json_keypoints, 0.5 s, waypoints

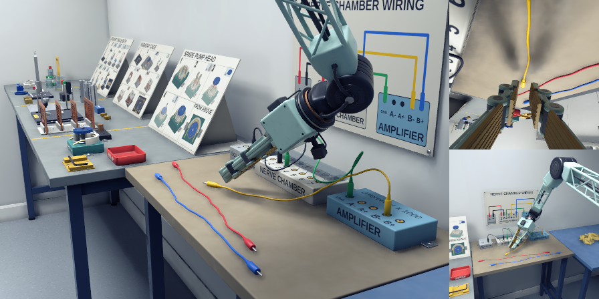R 829 297 54, -39 67 -63, -87 -50 0, 22. Camera 365 -687 405, 39 88 -27, 91 -41 -1
{"arm": {"points": [875.2, 216.6, 130.0, 847.0, 307.5, 54.0, 810.9, 286.8, 53.9]}}

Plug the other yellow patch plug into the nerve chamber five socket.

{"arm": {"points": [854.1, 255.6, 106.6, 826.5, 346.7, 30.5, 790.3, 326.3, 30.6]}}
